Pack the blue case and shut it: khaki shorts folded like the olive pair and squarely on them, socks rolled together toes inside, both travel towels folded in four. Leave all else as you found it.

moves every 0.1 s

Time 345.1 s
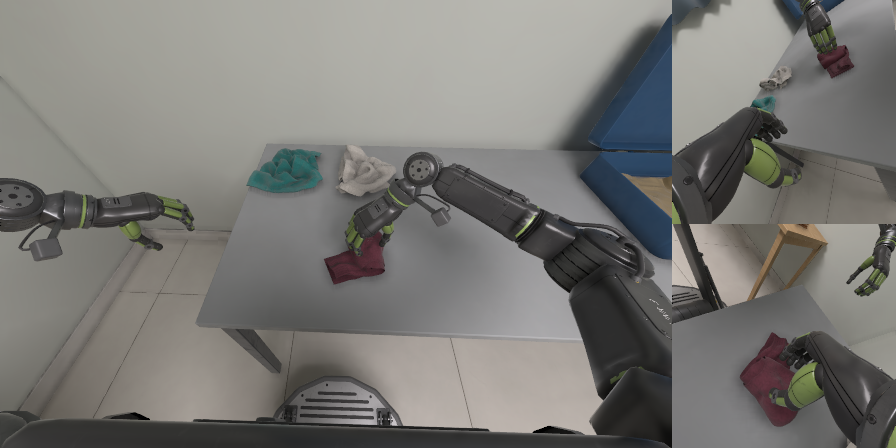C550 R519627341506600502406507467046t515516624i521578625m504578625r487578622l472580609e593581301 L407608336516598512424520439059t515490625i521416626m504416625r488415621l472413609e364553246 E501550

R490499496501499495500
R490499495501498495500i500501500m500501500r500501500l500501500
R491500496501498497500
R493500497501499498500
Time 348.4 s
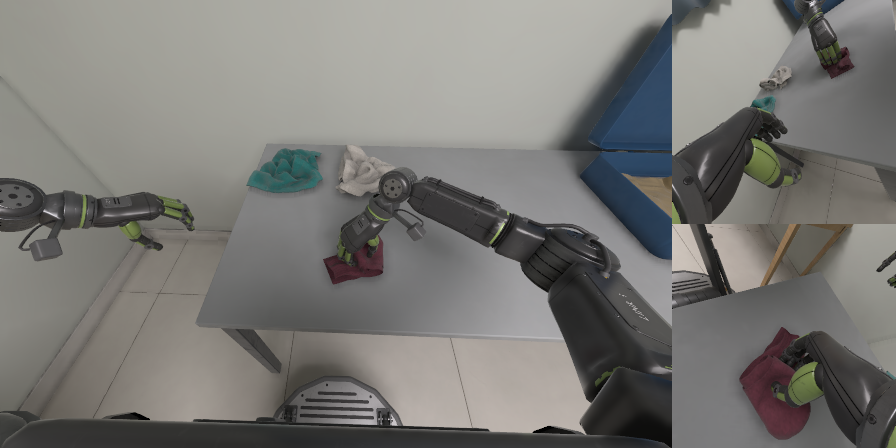C550 R514637340517598507409518463031t516526624i521570625m504573625r487569622l473571609e586584303 L407608336516598512424520439059t515490625i521416626m504416625r488415621l472413609e364553246 E501550

R500499498500500501500m500497500
Rt500505500i500497500m500497500r500498500l500498500
R500500499499500501500i500497500m500497500r500497500l500497500
Rt500505499i500497500m500497500r500497500l500497500
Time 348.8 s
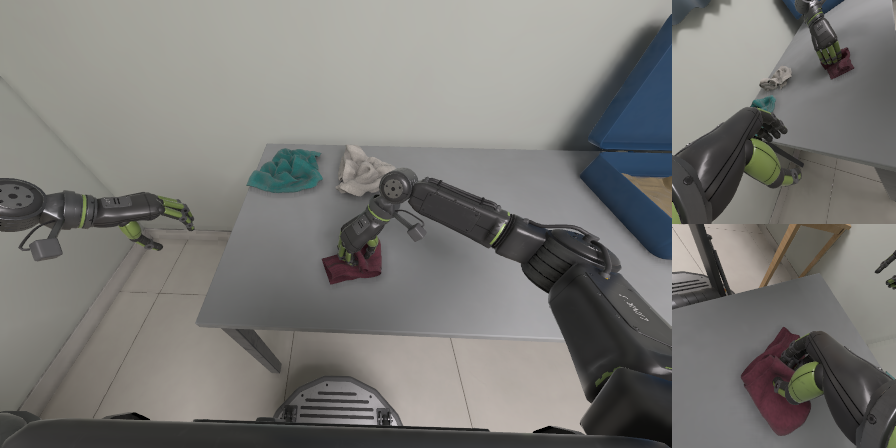C550 R514638340515599506409516463018t516533623i521565625m504568625r487566622l472568609e586584303 L407608336516598512424520439059t515490625i521416626m504416625r488415621l472413609e364553246 E501550

Rt500505499i500496500m500497500r500496500l500497500
R500499499t500505499m500497500l500497500
Rt500505499i500496499r500497500
R500499498500500501500t500505499i500496499m500497500r500497500l500497500
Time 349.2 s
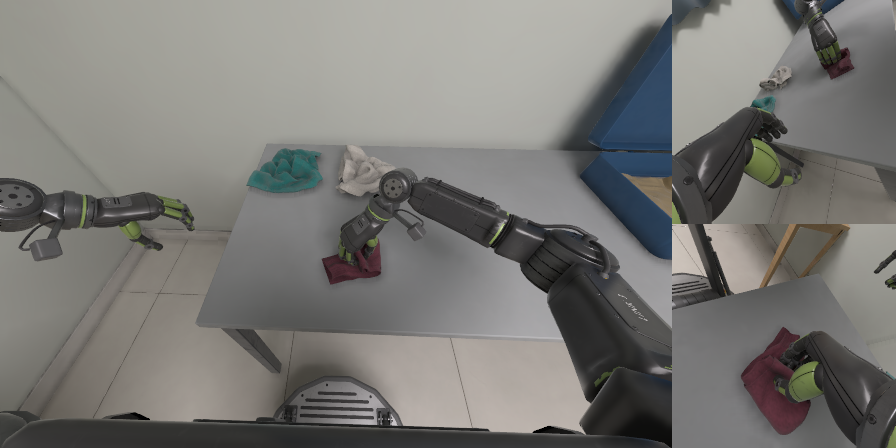C550 R514638340515599506409516463012t516536623i521562625m504565625r487562622l472564609e586584303 L407608336516598512424520439059t515490625i521416626m504416625r488415621l472413609e364553246 E501550

Rt500505499
Rr500498500l500498500
Rt500505498i500496499m500498499r500498500l500498500
hold
hold
Rt500505499m500499500
hold
hold
Rm500499500r500499500
Rt500506498i500496499l500499500
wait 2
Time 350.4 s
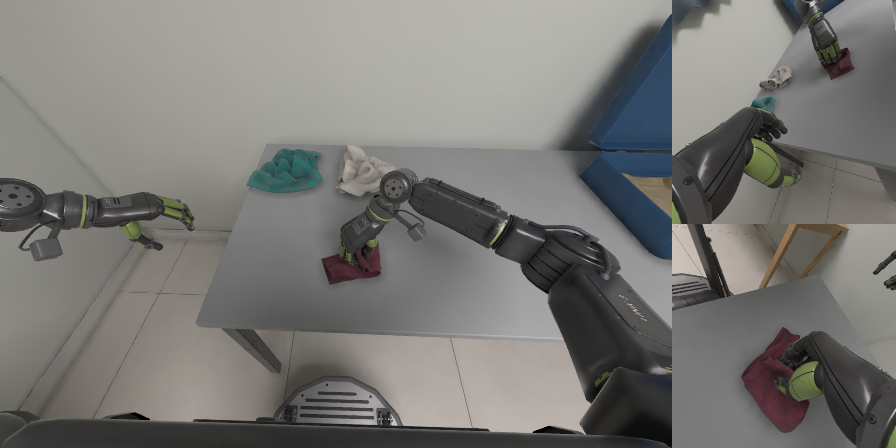C550 R514637339514599506408515463008t516538623i521560625m504561625r487558622l472559609e586584303 L407608336516598512424520439059t515490625i521416626m504416625r488415621l472413609e364553246 E501550

Rm500498499
hold
hold
Rm500499500
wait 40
R501498499
hold
R501497500
R501496500
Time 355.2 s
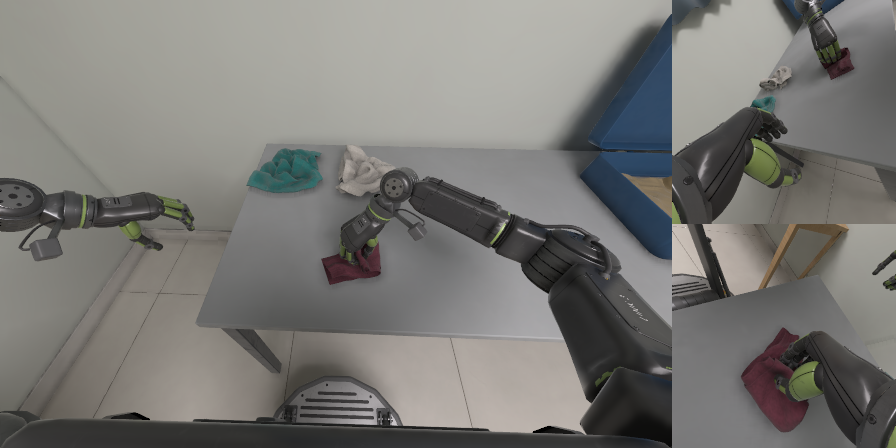C550 R514637340514599506408515463008t516538623i521560624m504561625r487558622l472559609e586584303 L407608336516598512424520439059t515490625i521416626m504416625r488415621l472413609e364553246 E501550

R502495500
R502496499
R503497500
R503497500501501500500
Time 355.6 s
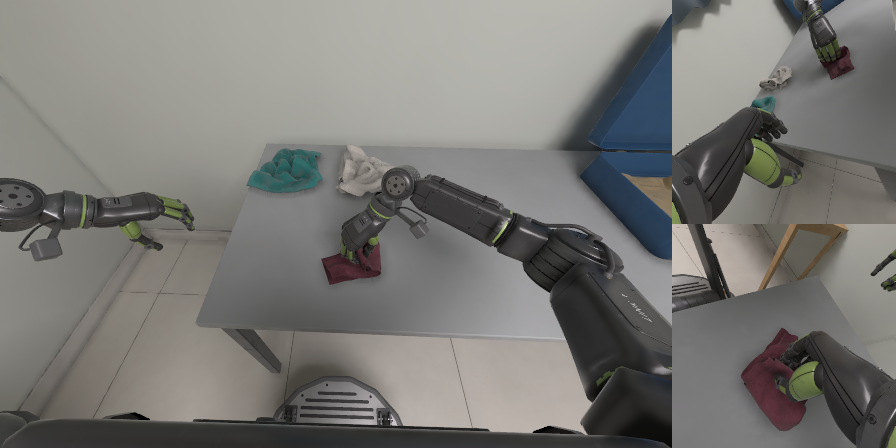C550 R514636340514599506408515463008t515538622i521560624m504561625r487558622l472559609e587583303 L407608336516598512424520439059t515490625i521416626m504416625r488415621l472413609e364553246 E501550

R505497501501502499500
R507497501
R508498502500501500500
R508498502500502500500
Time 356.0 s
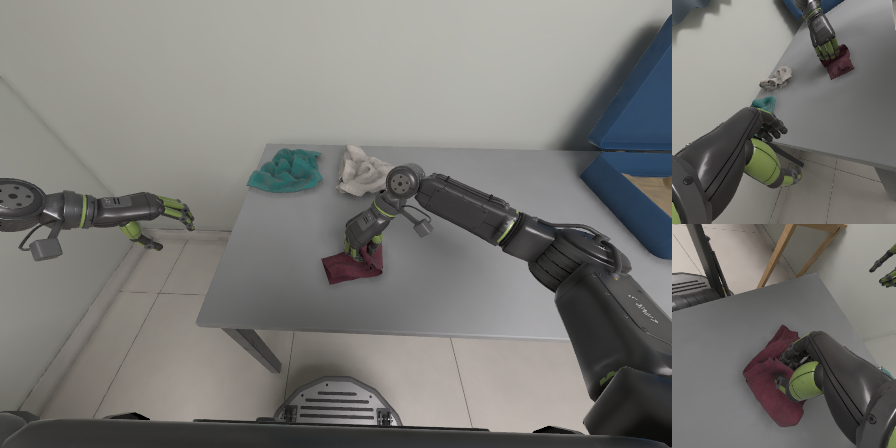C550 R517635341515599506408516465007t515538622i521560624m504561625r487558622l472559609e588583303 L407608336516598512424520439059t515490625i521416626m504416625r488415621l472413609e364553246 E501550

R508498502
R507498502501501499500
R507499502501501499500
R508499501
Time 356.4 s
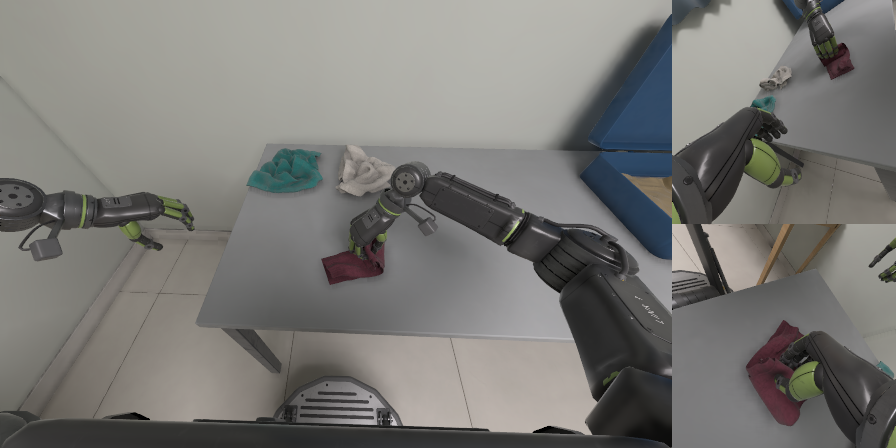C550 R519635342516598506407518467007t515538622i521560624m504561624r487558622l472559609e590582302 L407608336516598512424520439059t515490625i521416626m504416625r488415621l472413609e364553246 E501550

R508499501500502499500
R507500502500502499500
R507500502501502498500
R508500502501502498500
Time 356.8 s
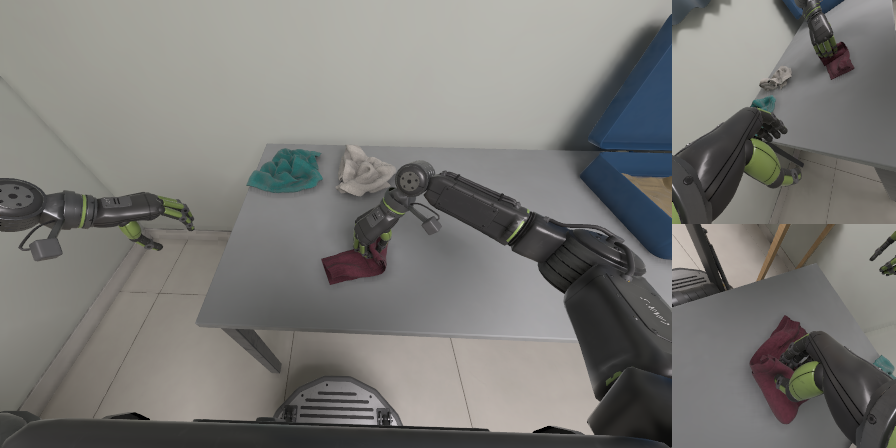C550 R522635343518598506407519470007t515538622i521560624m504561624r487558622l472559609e591582302 L407608336516598512424520439059t515490625i521416626m504416625r488415621l472413609e364553246 E501550

R508500501501502499500
R508500501500502499500
R507501502500502498500e502494501
R507501502e502494501
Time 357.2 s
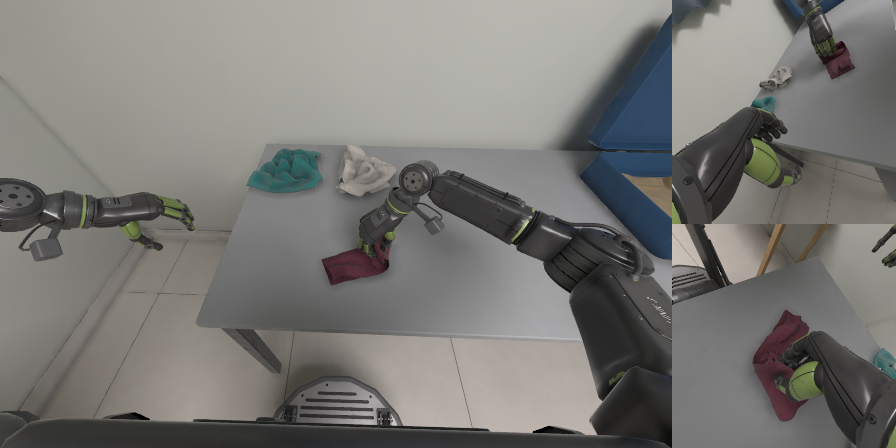C550 R526635344521598506406522473007t515538622i521560624m504561624r487558622l472559609e593581301 L407608336516598512424520439059t515490625i521416626m504416625r488415621l472413609e364553246 E501550

R507501502501501499500e502498499
R507501501501502498500e501501499
R506500501
R505500500
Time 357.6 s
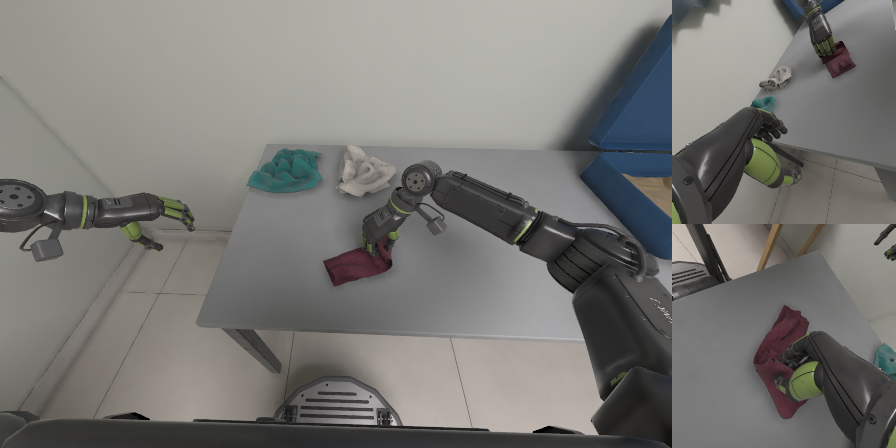C550 R528636345523597506406524475007t515538622i521560624m504561624r487558622l472559609e593580301 L407609336516598512424520439059t515490625i521416626m504416625r488415621l472413609e364553246 E501550

hold
hold
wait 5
R501499499501500498500
R500498499501500495500
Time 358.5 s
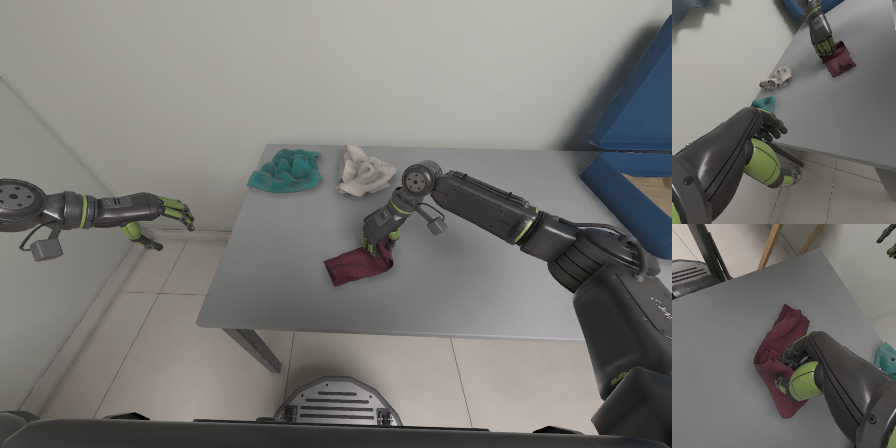C550 R529636345525596507407526475007t515538622i521560624m504561624r487558622l472559609e594580301 L407609336516598512424520439059t515490625i521416626m504416625r488415621l472413609e364553246 E501550

R499497499502500492500
R498496499503500490500
R498496498503500490500
R498496498503499490500
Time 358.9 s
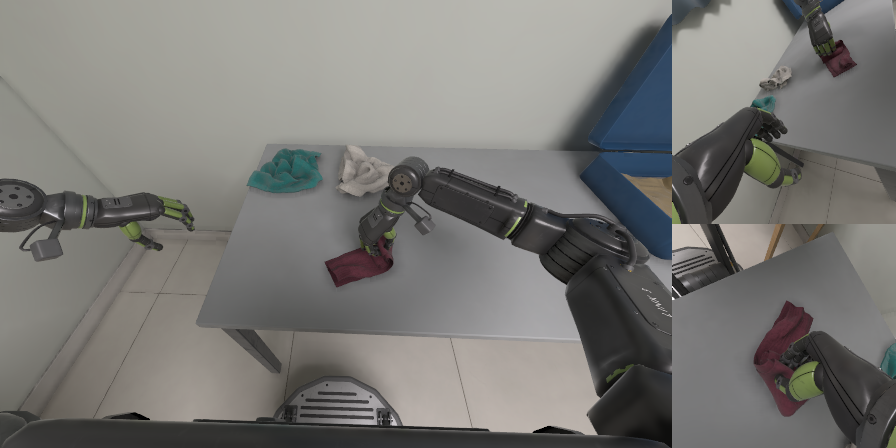C550 R528634345539592511412540476007t515538622i521560624m504561624r487558622l472559609e590578304 L407609336516598512424520439059t515490625i521416626m504416625r488415621l472413609e364553246 E501550

R498497498503499489500r500499500
R497497498503499489500
R496498498503499490500
R496498497503499490500
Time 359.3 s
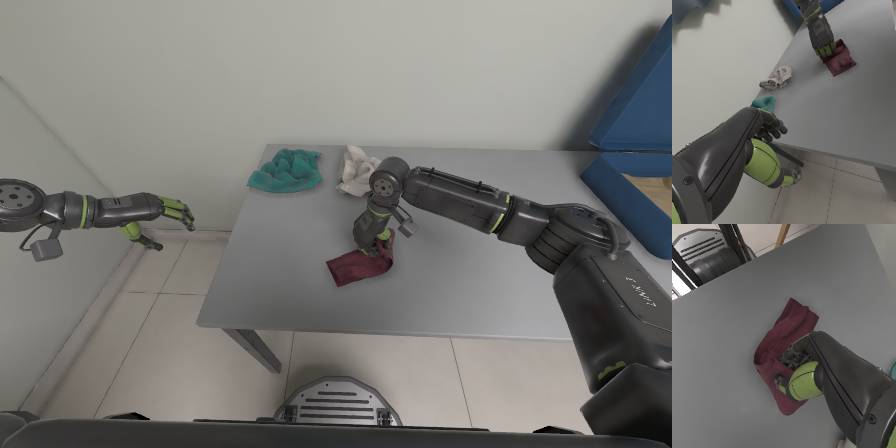C550 R527633345552584515420555477007t515538622i521560624m504561624r487557622l472559609e585576307 L407609336516598512424520439059t515490625i521416626m504416625r488415621l472413609e364553246 E501550

R495498497503499490500
R494498497503499490500i499496499
R494498497503499490500
R494498496503499490500
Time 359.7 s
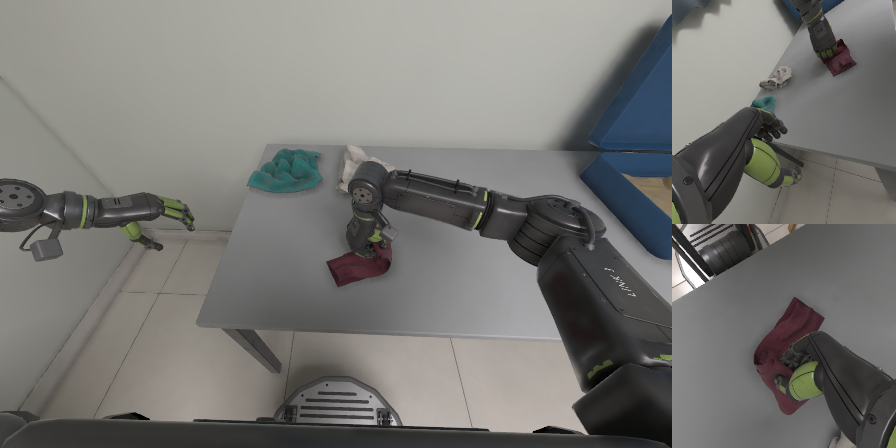C550 R525632344564574520429567478007t515538622i521560625m504561624r487557622l472559609e578574311 L407609336516598512424520439059t515490625i521416626m504416625r488415621l472413609e364553246 E501550

R493499496503499490500m500499500
R493501496503499490500
R493501496503498492500
R492501496503498494500t501506499i500496499
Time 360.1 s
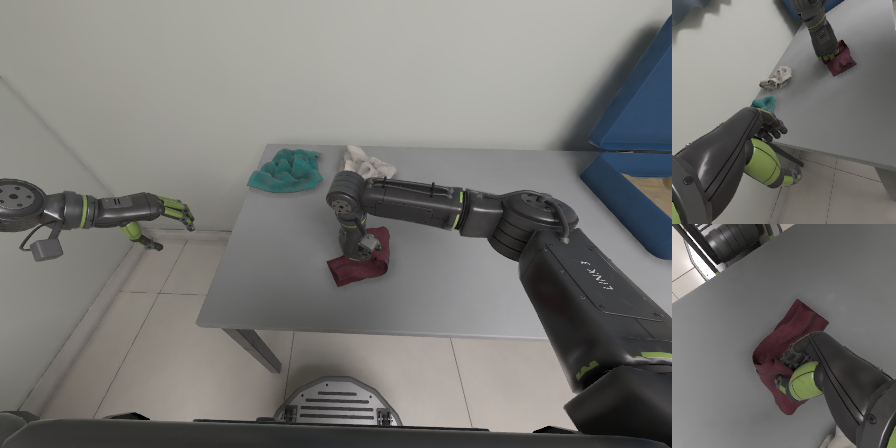C550 R522633343573564525439577480007t515538622i521560624m504561625r487557622l472559609e570573313 L407609336516598512424520439059t515490625i521416626m504416625r488415621l472413609e364553246 E501550

R492500496502499494500
R492501496502499494500m500498499l500499500
R492502496502499494500t501506498i500495499r500499500
R492502496502499494500t501507498l500498500
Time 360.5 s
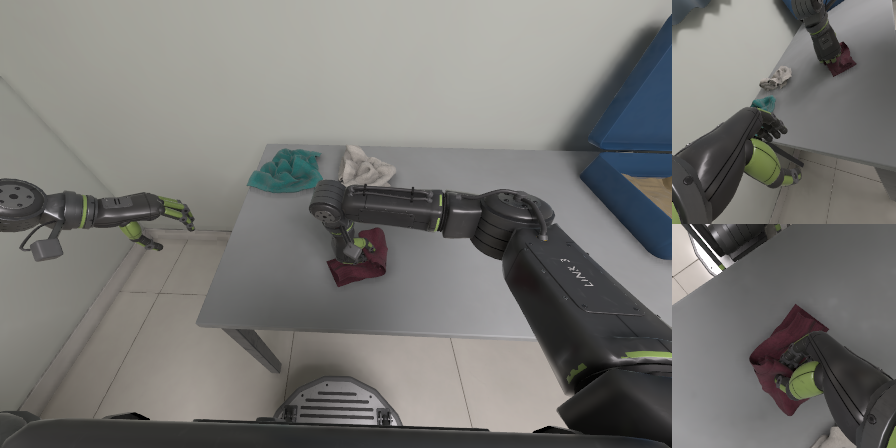C550 R518633341578556527447583482006t515539623i521560625m504560624r487556622l472558609e564574314 L407609336516598512424520439059t515490625i521416626m504416625r488415621l472413609e364553246 E501550

R493501496501498496500m500498500
R493501496r500499500
R494502496501499500500i500494499
R493502496501499500500m500497499r500499500
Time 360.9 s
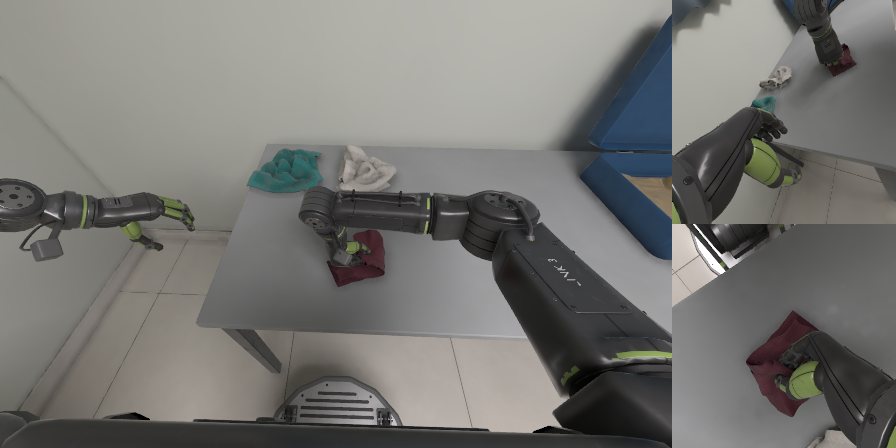C550 R515634340579554530450584482006t515539623i521559625m504560625r487556622l472557609e559574315 L407609336516598512424520439059t515490625i521416626m504416625r488415621l472413609e364553246 E501550

R493502496500498499500t501508497i500494498r500499500l501499500
R493502496i499494498r500498500
R495502497500499500500
R497501497e495498501
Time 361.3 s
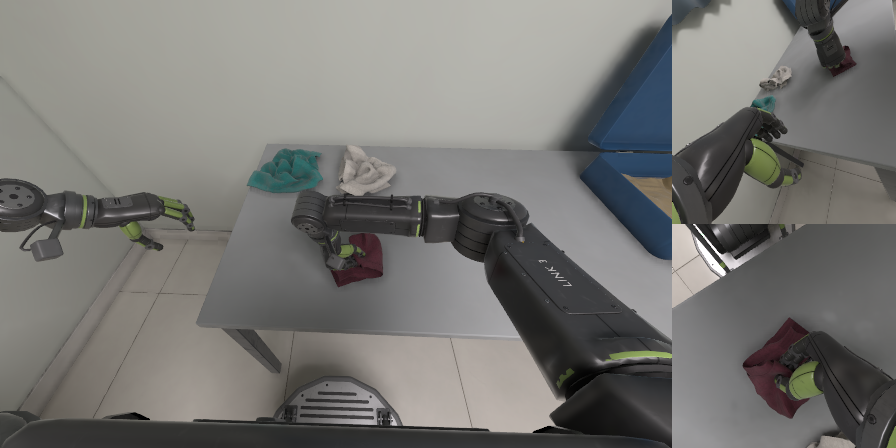C550 R512635339579553531451585480006t515538623i521559625m504559625r487554622l473556609e556575315 L407609336516598512424520439059t515490625i521416626m504416625r488415621l472413609e364553246 E501550

R499500498i500494498
hold
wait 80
Rt501506499i500496499r500501500l500501500
Rt500499500i500500499m500501500r500506500l499505500
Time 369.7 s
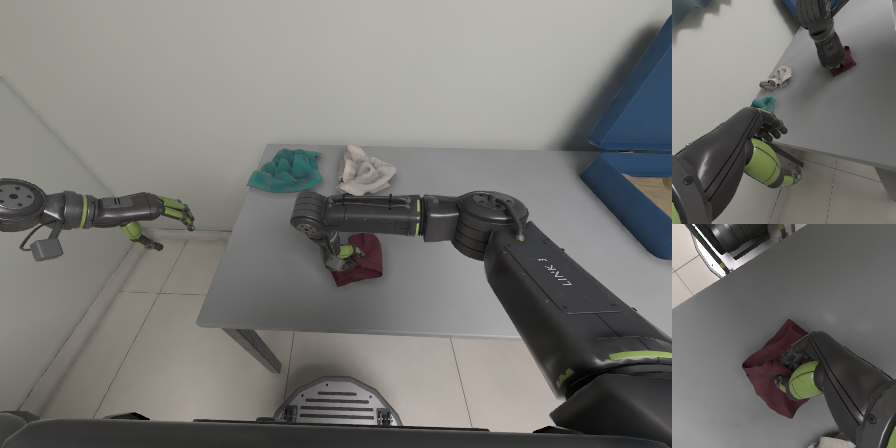C550 R512635339579553531451585480006t515538624i521559625m504559625r487555622l473557609e556574315 L407609336516598512424520439059t515490625i521416626m504416625r488415621l472413609e364553246 E501550

Rt500494501i500503500m500503501r500508500l500507500
R502498500t500492501i500505500m500504501r500508500l500507500
R503496500t500491500i500506500m500505500r500507500l500507500
R503495500t500494500i500504500l500505500
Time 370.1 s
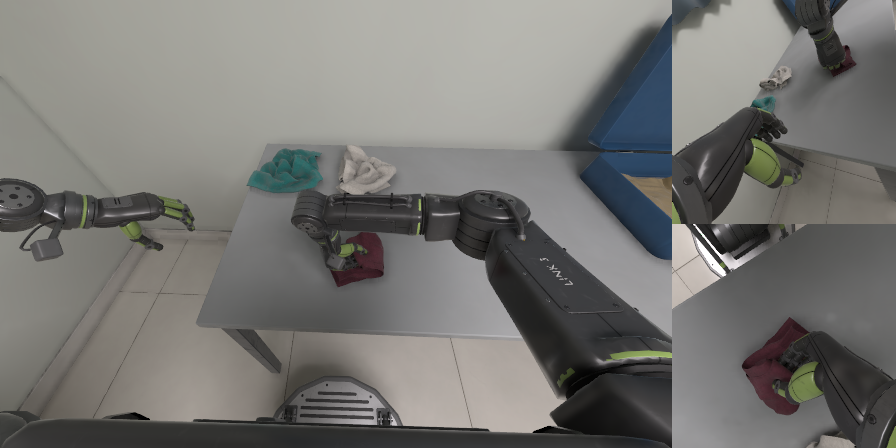C550 R512635339579553531451585480021t515529624i521565625m504564625r487565622l472566609e556574315 L407609336516598512424520439059t515490625i521416626m504416625r488415621l472413609e364553246 E501550

R502496500t500495500i500504500m500505500r500505500l500505500
R502496499t500496500i500504500m500505500r500505500l500505500
R500496498l500504500
R498497498500499501500t500496500i500504500m500504500r500504500l500504500
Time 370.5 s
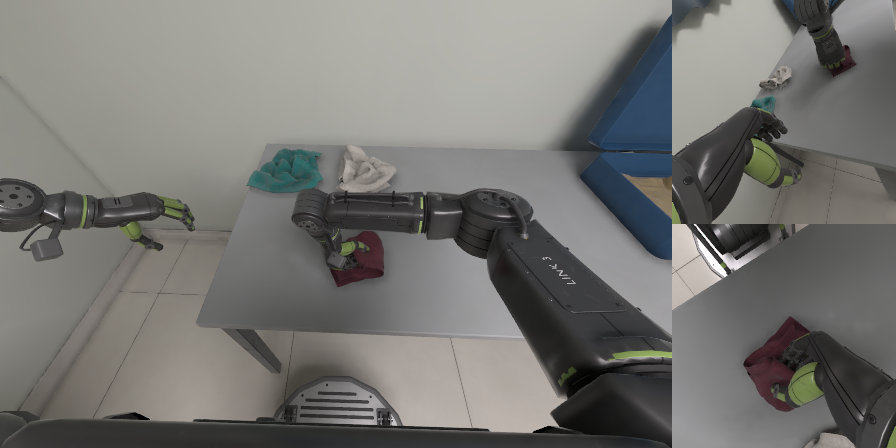C550 R513633339579553531451585480029t515525624i521569625m504569625r487570622l472571609e557573315 L407609336516598512424520439059t515490625i521416626m504416625r488415621l472413609e364553246 E501550

R496497497500499502500
R494496497499500502500t500497500i500503500m500503500r500503500l500503500
R493496496499500503500
R493495496499500504500t500497500i500503500m500502500r500502499l500503500
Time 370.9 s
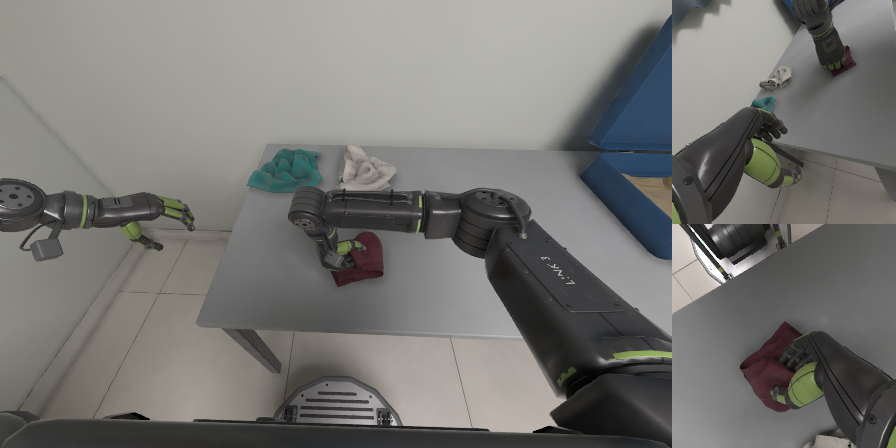C550 R509632338576557531448582479037t515521624i521573625m504573625r487574622l472575609e556573315 L407609336516598512424520439059t515490625i521416626m504416625r488415621l472413609e364553246 E501550

R493494495498500505500
R492492495498500506500t500497500i500502500m500502500r500502500l500503500
R494491497497500507500
R497490498497501508500i500501500m500502500r500502500
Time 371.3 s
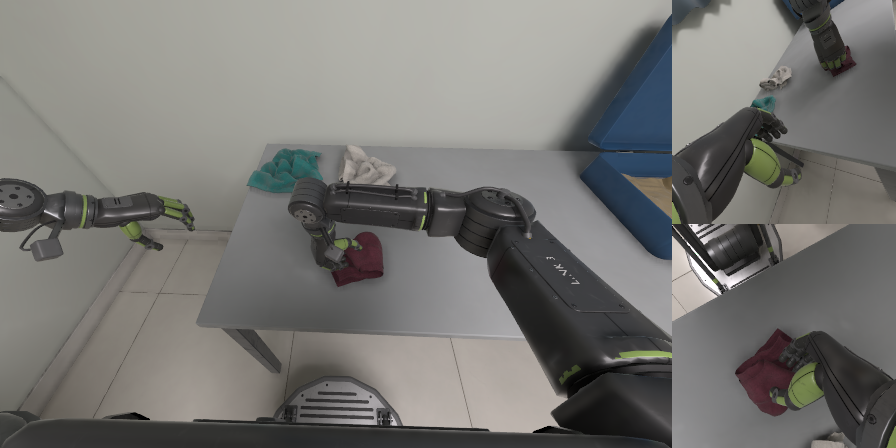C550 R506629337571565529440576476042t514518624i521575625m504575625r487576622l472578609e557573315 L407609336516598512424520439059t515490625i521416626m504416625r488415621l472413609e364553246 E501550

R501486499496501510500i500501500
R503482500496502512500t501499500i500501500l500501500
R504480501496502513500i500501500r500501500
R505481501495502513500t500498500i500501500m500501500r500501500l500501500
